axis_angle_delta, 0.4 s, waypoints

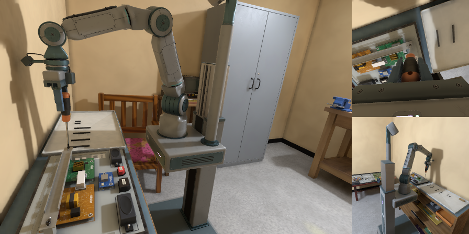R 531 136 224, -4 0 -100, -22 -98 0, 31. Base. Camera 434 863 417, -39 -87 -30, -92 38 9

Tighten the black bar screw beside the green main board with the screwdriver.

position: -0.2 -0.3 -0.5; rotation: -0.01 0.00 -1.00 35.9; gripper: 2.2
base: 0.0 0.0 0.1
